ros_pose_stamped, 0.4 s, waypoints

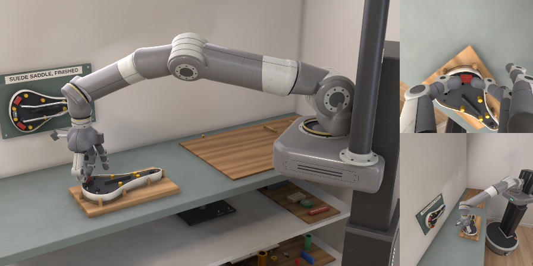R 757 196 68, 0 0 -100, 31 -95 0, 18, tips 0 -22 158, 30 95 176, 0 19 160, -30 95 176. Base. Camera -241 1350 803, 42 -83 -37, -89 -46 -1
pose: {position: {x: 0.7566, y: 0.1957, z: 0.0679}, orientation: {x: 0.988, y: 0.155, z: 0.000, w: 0.000}}
gripper: {position: 0.0180}
thumb: {thumb_x: 0.0000, thumb_y: -0.0218, thumb_z: 0.1583}
index: {index_x: 0.0303, index_y: 0.0948, index_z: 0.1759}
middle: {middle_x: 0.0000, middle_y: 0.0194, middle_z: 0.1605}
ring: {ring_x: -0.0303, ring_y: 0.0950, ring_z: 0.1761}
base: {forward: 0.0000, left: 0.0000, turn_left: 0.000}

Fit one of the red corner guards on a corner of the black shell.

pose: {position: {x: 0.7573, y: 0.1957, z: 0.0627}, orientation: {x: 0.988, y: 0.155, z: 0.000, w: 0.000}}
gripper: {position: 0.0031}
thumb: {thumb_x: 0.0000, thumb_y: -0.0152, thumb_z: 0.1550}
index: {index_x: 0.0303, index_y: 0.0945, index_z: 0.1761}
middle: {middle_x: 0.0000, middle_y: 0.0093, middle_z: 0.1561}
ring: {ring_x: -0.0303, ring_y: 0.0947, ring_z: 0.1762}
